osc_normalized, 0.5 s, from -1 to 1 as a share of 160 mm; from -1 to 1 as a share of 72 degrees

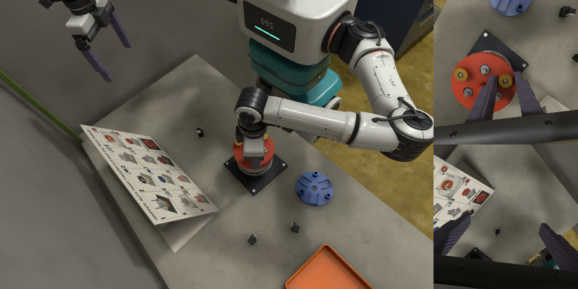R 541 -226 362, 0 0 -100, -82 -58 0, 128. L 420 214 151, -1 0 -100, 72 70 -1, 33. Base. Camera 654 481 866, -22 -47 -86, -74 65 -16

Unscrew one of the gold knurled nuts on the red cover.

[0.000, 0.000, 0.000, 0.000, 0.000, 0.000, -1.00, 0.000, 0.000, 0.000, 0.000, 0.001, -0.006, 1.00, 0.000, 0.000, 0.000]
